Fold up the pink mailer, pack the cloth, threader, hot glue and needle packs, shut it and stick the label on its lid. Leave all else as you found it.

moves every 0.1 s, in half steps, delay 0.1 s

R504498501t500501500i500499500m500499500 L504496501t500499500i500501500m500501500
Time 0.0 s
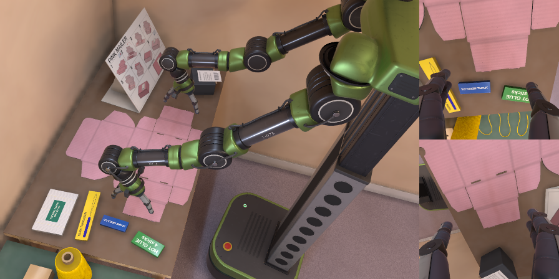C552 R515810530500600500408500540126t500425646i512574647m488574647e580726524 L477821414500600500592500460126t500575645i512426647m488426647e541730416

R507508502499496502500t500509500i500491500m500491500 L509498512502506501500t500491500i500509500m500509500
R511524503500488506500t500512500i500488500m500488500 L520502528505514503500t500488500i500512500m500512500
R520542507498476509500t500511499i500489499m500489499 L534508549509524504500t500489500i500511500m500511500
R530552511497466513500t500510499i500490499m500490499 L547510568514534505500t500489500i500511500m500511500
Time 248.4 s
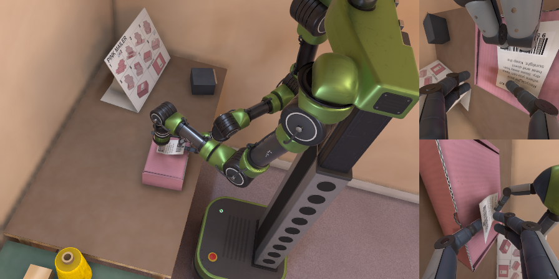C552 R520817480416553512447415507017t500482645i512516646m488515646e627756521 L500815490507580560489561421062t500539646i512459647m488460646e566754417

hold
R502500500 Lt500521499
R504500500t500501500 Lt500521499
R506498500t500502500 Lt500522499
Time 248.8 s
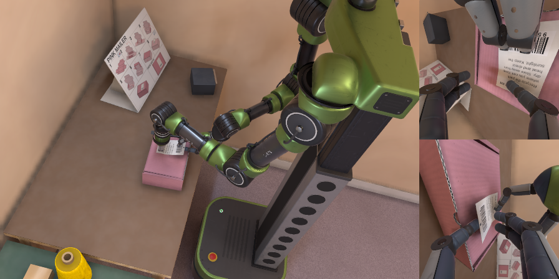C552 R520817480416553512447415507023t500477646i512517647m488517647e627756521 L500815490507579560489561421063t500539646i512459647m488460646e565754417

R508498500t500503500
R508498500 Lt500522499
R510500498t500503499 Lt500523499
R510498498
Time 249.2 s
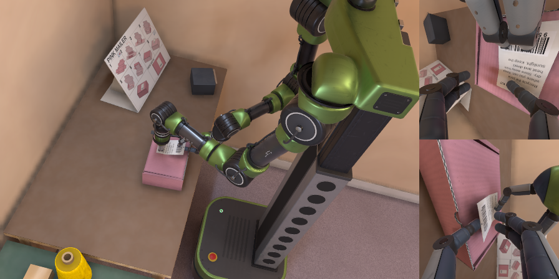C552 R520816480416553512448415507021t500479646i512517647m488517647e628756522 L500815490507579560489561421063t500540645i512459647m488460646e565754417

R510498498t500503499
R512498498 Lt500524498
R512498498
R512498498 Lt500525498
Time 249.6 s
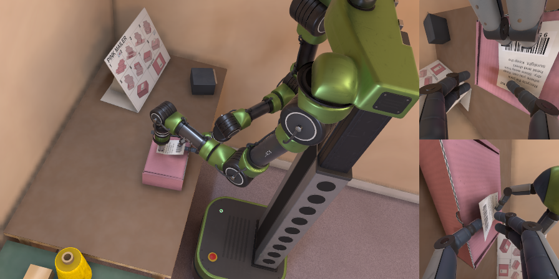C552 R521816480416553512448415508019t500481646i512517647m488517647e628755522 L500815490507580560490561421064t500540645i512459647m488460646e565754417

R512498498t500502498
R512498498
R512496498 Lt500525498
R512496498
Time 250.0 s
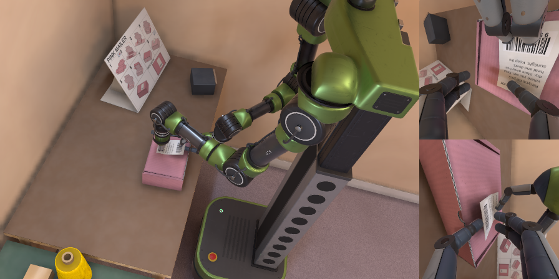C552 R522817479416553512448415507018t500482646i512517647m488517647e628755523 L500815490507579560490561421064t500541645i512459647m488460646e565754417

Lt500526498
hold
Rt500499501
hold
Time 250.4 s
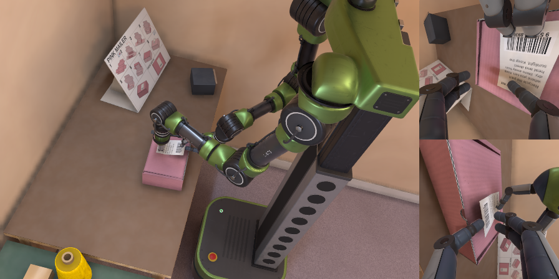C552 R523816479416553512448415508017t500483644i512517647m488517647e629755523 L500815490507579560489561421065t500541645i512459647m488460646e565754417

hold
hold
R496502500
R494504500 Lt500526498
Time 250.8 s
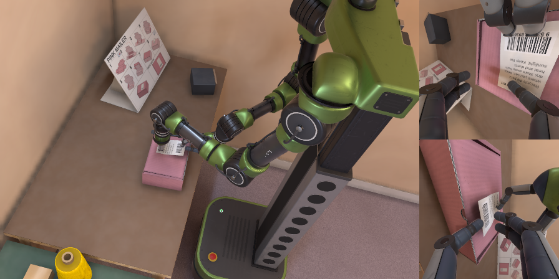C552 R523816479416553512447415507018t500482646i512517647m488517647e629755523 L500815490507579561489561421065t500542645i512459647m488460646e565754417

hold
hold
hold
hold
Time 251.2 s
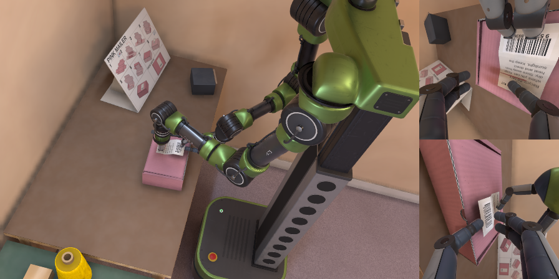C552 R523816479416553512447415507018t500482646i512517647m488517647e629755523 L500815491507579561489561421066t500542645i512459647m488460646e565754417

R502498498t500499500i500501500m500502500
R506498498t500490500i500510500m500510500 Lt500525498
R514496496t500482500i500518500m500518500
R520496495t500479500i500522500m500521500
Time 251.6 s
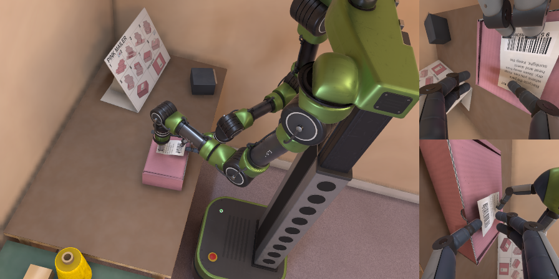C552 R523816479416553512447415508029t500476646i512522647m488522647e629755523 L500815490507579561489561421066t500542645i512459647m488460646e565754417

R530492495
R540488495t500486500
R546480495t500487500
R546466497t500496500
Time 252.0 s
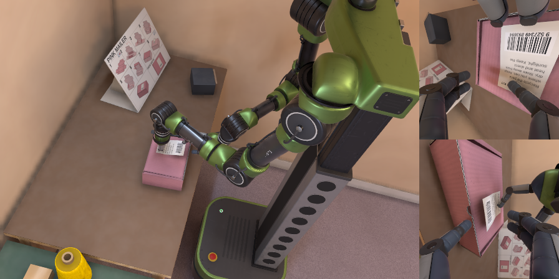C552 R528815479416553512447415507065t500458646i512540647m488540647e630754526 L500815490507579561489561421066t500542645i512459647m488460646e565754417

R543450517t500501500 L504516494
R537436543 L504512494
R528426571 L504508494
R519424591t500501500 L504506492t500524498
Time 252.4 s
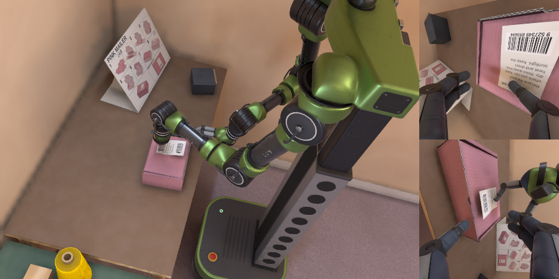C552 R535807482416553512447415507067t500457646i512541647m488540647e635751533 L500815491507579561489561422067t500543646i512459647m488460646e565754417

R509430604 L504506492t500523498
R501442602 Lt500521498
R498460574
Lt500518498
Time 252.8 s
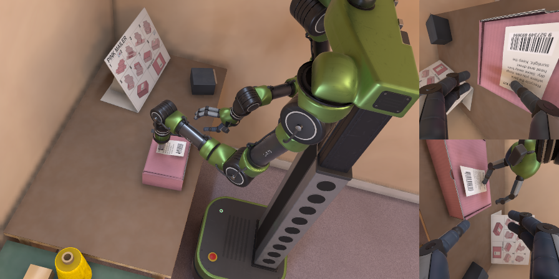C552 R537797496416554511447416508066t500457646i512541647m488540647e650746530 L500814491507579561489561422070t500547646i512459647m488460646e566754417

Lt500516498
L502512492t500515498
Lt500514498
Lt500513498
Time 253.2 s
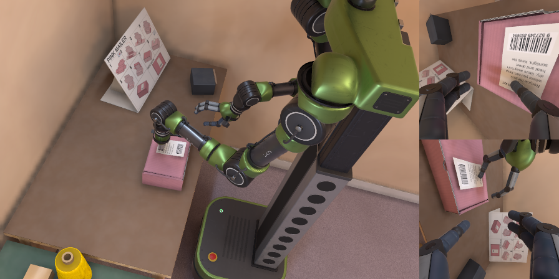C552 R537794501416553512447415508066t500457646i512541647m488540647e655744525 L500814491507579561489561422071t500547646i512459647m488460646e566754417

Lt500513498
Lt500512499
R502500498 Lt500511499
hold
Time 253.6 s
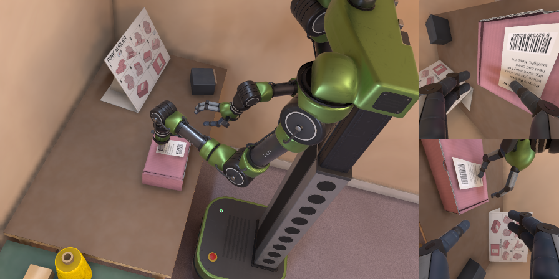C552 R537794501416553512447415508066t500457646i512541647m488540647e655744525 L500814490508579561489561422070t500546646i512459647m488460646e566754417

R502500498 Lt500510499
Lt500510499
Lt500509500
Lt500509500
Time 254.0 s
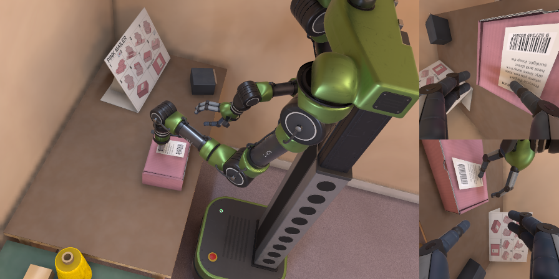C552 R537794501416553512447415507066t500457646i512541647m488540647e655744526 L500814490508579561489561422069t500545645i512459647m488460646e566754417

Lt500508500
L504502494t500508500
L506492492t500507500
L498486492
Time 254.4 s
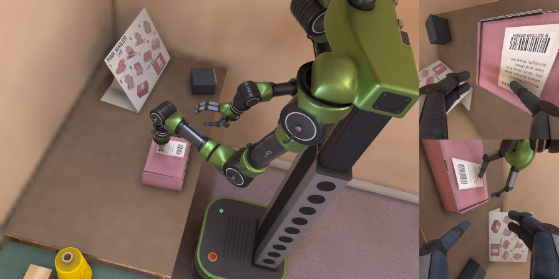C552 R537794501416553512447415507066t500457646i512541647m488540647e655744526 L500814490508579561489561422069t500545645i512459647m488460646e566754417

L482488497t500505500
L474498499t500500501
L480514501t500493500
L492520500t500492500
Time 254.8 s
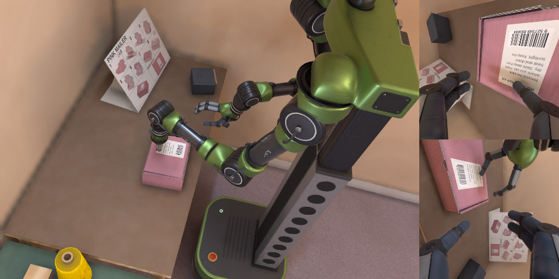C552 R537794501416553512447415507066t500457646i512541647m488540647e655744526 L498813490508579561490562422074t500550646i512459647m488460646e565754417

Lt500493499
L506504500t500497500
L512488500
L532482497
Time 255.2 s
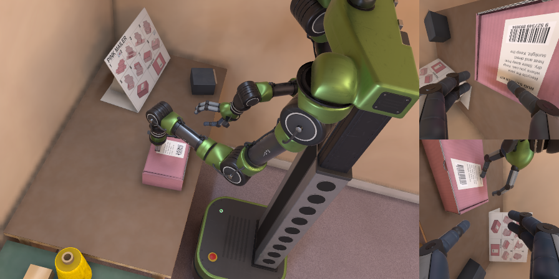C552 R537794501416553512447415507066t500457646i512541647m488540647e655744526 L497815490508579561490561422064t500540645i512459647m488460646e563754418

L562484492t500501500
L572500490t500501500
L552514490
L524520495
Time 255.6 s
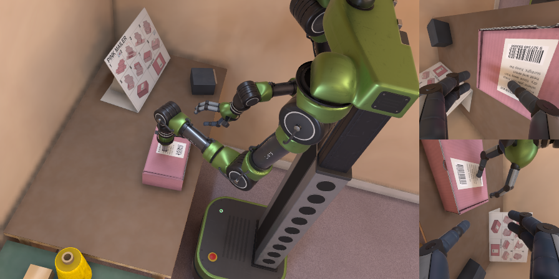C552 R537794501416553512447415508066t500457646i512541647m488540647e655744526 L504813489508579561490561422065t500541645i512459647m488460646e569756415

L504516498
L500502500
L504486498
L514480498t500502500
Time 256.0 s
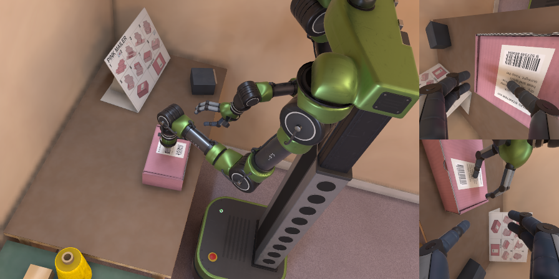C552 R537794501416553512447415507066t500457646i512541647m488540647e655744526 L507815489508579561489561422064t500540645i512459647m488460646e571756414

L532484495
L538498495
L528516495
L514522498
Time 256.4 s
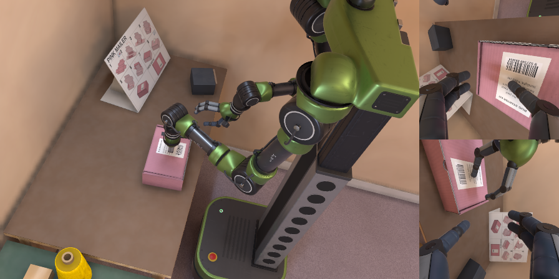C552 R537794501416553512447415507066t500457646i512541647m488540647e655744526 L511813488508579561490561422066t500542645i512459647m488460646e573757412

hold
L502502500
L504486500
L516480497
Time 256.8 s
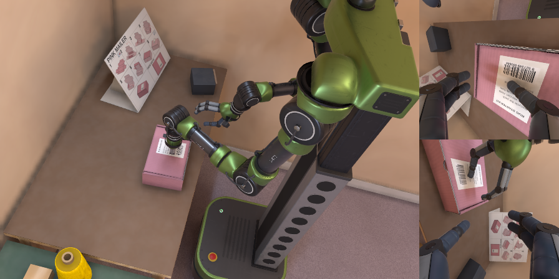C552 R537794501416553512447415507066t500457646i512541647m488540647e655744526 L512815488508579561490561422064t500540645i512459647m488460646e574757411

L532484495
L538498495
L528514495
L512520498
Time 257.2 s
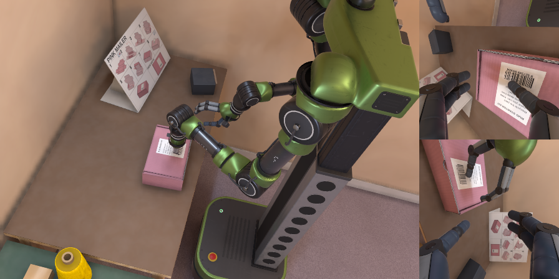C552 R537794501416553512447415507066t500457646i512541647m488540647e655744526 L516814488508579561490561422066t500542645i512459647m488460646e577758409

hold
L502502498
L504486500
L514480498t500502501
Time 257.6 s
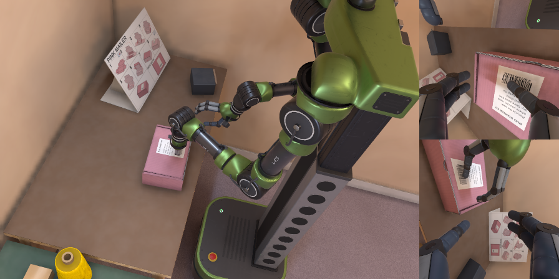C552 R537794501416553512447415507066t500457646i512541647m488540647e655744526 L517816487508579561490561422064t500541645i512459647m488460646e578758409

L528484497
L534498495
L526516495
L512520498
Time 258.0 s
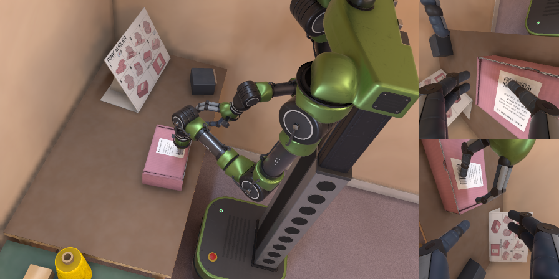C552 R537794501416553512447415507066t500457646i512541647m488540647e655744526 L521814487508579561490561422066t500542646i512459647m488460646e580758407

L504518498
hold
hold
Lt500503500
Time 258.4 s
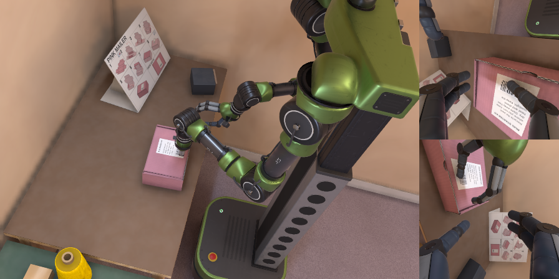C552 R537794501416553512447415507066t500457646i512541647m488540647e655744526 L521816487508579561490561422063t500539645i512459647m488460646e581758407

hold
Lt500504500
Lt500505500
R500498502 L500500500
R498486512 L500488500t500506500
R495472526 L500472500t500506501
R491454544 L500448500
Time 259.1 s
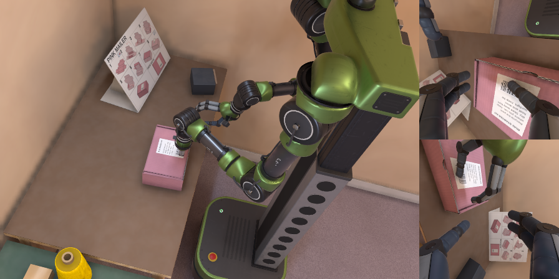C552 R537794502416553512447415507066t500457646i512541647m488540647e655744525 L521815487508579561490561422067t500543645i512459647m488460646e580758407

R490440556 L502428496502500500500t500499500
R490438560 L499420484506500504500t500497500
R492444556 L499420466510500510500
R493454546 L496420448514500514500
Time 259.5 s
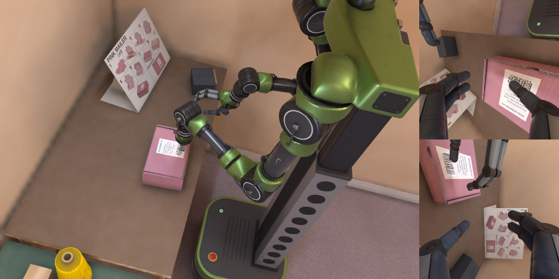C552 R535785511416553512447415508066t500457646i512541647m488540647e658744514 L521805486507578562489562423067t500543646i512459647m488460646e581758406

R495464534 L494416438519500517500t500499500
R497476522 L494412434519502517500
L494414436519502517500
R500496504 L496424444515500516500
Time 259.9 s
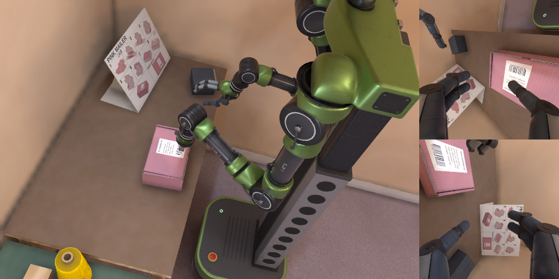C552 R534780516416553512447415507066t500457646i512541647m488540647e657745505 L520791477501572569483568429066t500542646i512459647m488460646e588759400

L497440454512500514500
L499462470
L499480484
L500492494502500502500
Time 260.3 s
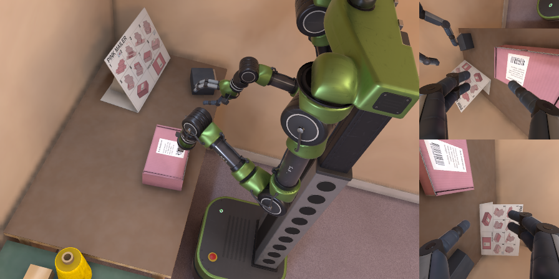C552 R534779517416553512447415507066t500457646i512541647m488540647e657745504 L519782470496568574478571433066t500542646i512459647m488460646e593758396

hold
hold
hold
hold
